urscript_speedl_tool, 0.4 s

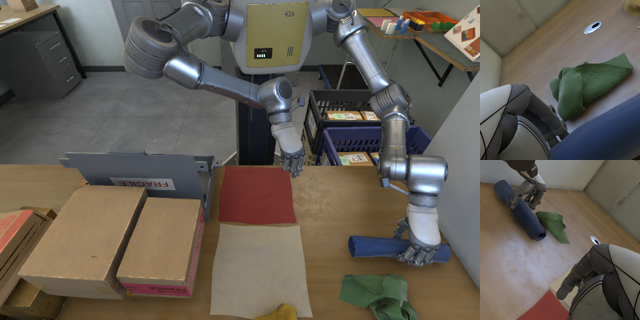R 150 549 537, 0 100 0, 33 0 -94, 23, tips 14 23 134, 16 78 135, 7 47 80, -11 43 71. L 433 646 312, 0 100 -2, 8 2 100, 41, tips 12 -8 134, 25 -65 136, 7 -65 135, -12 -66 132. Base. Camera 682, -1 69 72, 100 1 0

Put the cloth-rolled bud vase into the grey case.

speedl(in_tool([0.000, 0.000, 0.000, 0.00, 0.00, 0.00]), a=5) # right
rq_move(197) # right
set_thumb([0.000, 0.000, 0.000]) # right
set_index([0.000, 0.000, 0.000]) # right
set_middle([0.000, 0.000, 0.000]) # right
set_ring([0.000, 0.000, 0.000]) # right
speedl(in_tool([0.007, 0.011, -0.061, 0.16, 0.01, -0.02]), a=5) # left
rq_move(190) # left
set_thumb([0.000, 0.000, 0.000]) # left
set_index([0.000, 0.000, 0.000]) # left
set_middle([0.000, 0.000, 0.000]) # left
set_ring([0.000, 0.000, 0.000]) # left
set_base([0.000, 0.000, 0.000])
